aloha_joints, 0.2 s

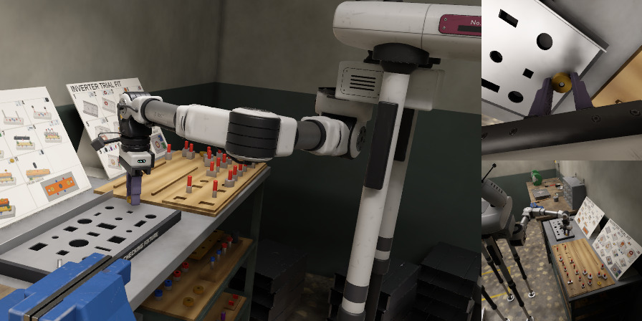R joints -84 96 90 107 84 88 102, 657 248 903, 0 0 -100, 82 -57 0, 28. Torso joints 617. Camera -30 1107 1294, 42 -87 -25, -89 -45 9
[-1.471, 1.672, 1.571, 1.864, 1.472, 1.543, 1.787, 0.26, 0.617]

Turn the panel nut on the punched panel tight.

[-1.470, 1.643, 1.549, 1.864, 1.495, 1.573, 2.255, 0.00, 0.617]
